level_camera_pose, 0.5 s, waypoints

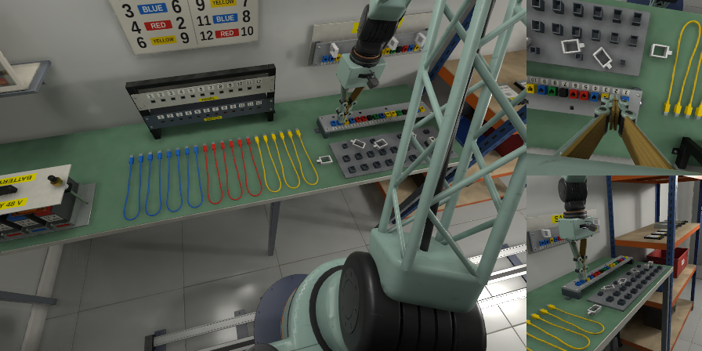R 312 651 701, 0 100 0, -98 0 -21, 0. Base. Camera 1579, 0 84 54, 100 0 0
R578663425500600500402500479000 B500500500

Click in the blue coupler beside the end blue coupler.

R578669425499600500402499479000
